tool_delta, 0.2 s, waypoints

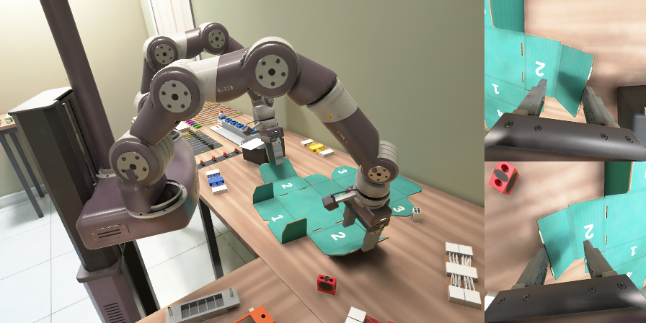R 208 510 592, -7 96 26, -32 -27 91, 63. L 56 513 1037, 10 96 -26, -31 28 91, 63. Base. Camera 1461, -6 44 90, 99 13 0

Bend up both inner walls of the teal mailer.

R503536493482499501497 L502465491517501500497 B500500500
